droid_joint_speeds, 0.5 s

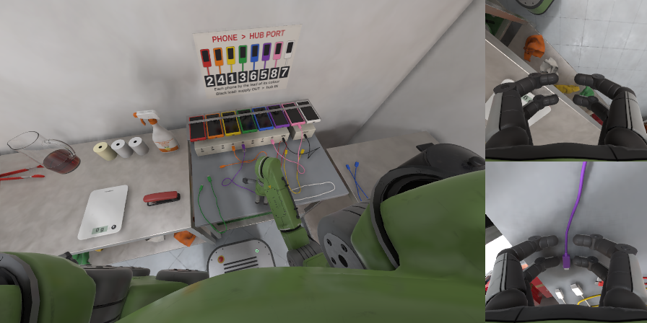R joints -8 -27 32 104 124 142 152, 351 -158 2, -1 0 -100, 94 -34 -1, 19, tips 18 -18 130, 18 17 131, -18 17 130, -18 -18 130. L joints 75 -30 83 58 123 144 3, 175 555 103, 0 0 -100, -71 71 0, 21, tips 18 18 131, 18 -18 130, -18 -19 130, -18 19 131. Torso joints 712. Base. Camera 98 -13 744, 52 -11 -85, -20 -98 0

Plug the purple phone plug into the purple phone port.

[0.03, 0.00, -0.03, 0.02, 0.04, -0.05, 0.03, 0.95, 0.000, 0.012, 0.000, 0.000, -0.016, 0.000, 0.000, -0.013, 0.001, 0.000, 0.014, 0.001, 0.00, 0.00, 0.00, 0.00, 0.00, 0.00, 0.00, 0.84, 0.000, 0.000, 0.000, 0.000, 0.000, 0.000, 0.000, 0.000, 0.000, 0.000, 0.000, 0.000, 0.000, 0.000, 0.000, 0.000]
